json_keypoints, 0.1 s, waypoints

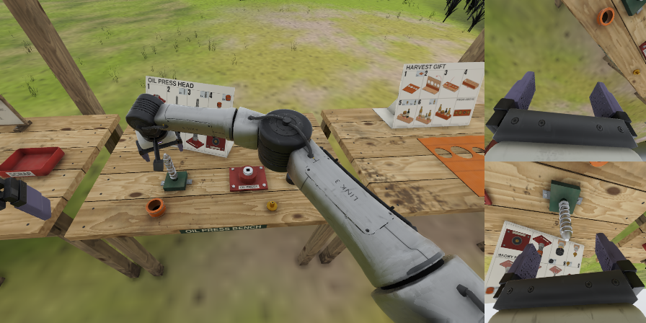R 733 -127 985, 32 -6 -95, 20 98 0, 94. L 552 160 1127, 7 -8 -99, -7 -99 8, 94. Base. Head -38 47. Camera 223 -49 1408, 54 -42 -73, -62 -79 0
{"right": {"points": [694.5, -119.9, 1098.1, 721.1, -183.3, 984.4, 744.1, -71.6, 984.7]}, "left": {"points": [543.3, 169.6, 1246.1, 548.1, 103.3, 1131.1, 555.8, 216.7, 1122.5]}, "base": [0.0, 0.0, 0.000], "head": [-0.666, 0.815]}

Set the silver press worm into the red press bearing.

{"right": {"points": [696.2, -120.4, 1094.7, 722.0, -184.0, 981.0, 746.1, -72.6, 981.3]}, "left": {"points": [543.3, 169.7, 1246.2, 548.2, 103.4, 1131.2, 555.8, 216.8, 1122.6]}, "base": [-0.2, -0.3, 0.001], "head": [-0.655, 0.818]}
